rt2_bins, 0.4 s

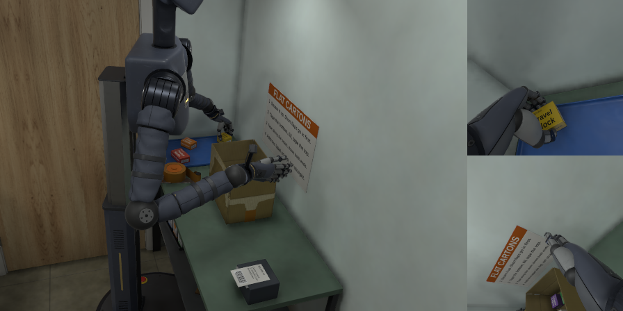R 410 -48 383, 3 100 -4, 95 -4 -32, 30, tips 56 104 74, 27 143 97, 4 154 102, -18 145 98, -40 125 83. L 291 712 49, 10 -18 -98, -78 -63 4, 44, tips 16 -17 124, 21 -76 125, 4 -77 125, -13 -76 122, -28 -90 109. Base. Camera 224 -1395 1153, 5 87 -50, 100 -1 8

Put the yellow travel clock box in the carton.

0 128 128 128 128 128 128 176 128 128 128 128 128 128 128 128 128 128 128 128 128 128 128 128 128 165 128 128 128 178 128 128 128 128 129 128 128 129 128 128 128 128 128 128 128 128 128 128
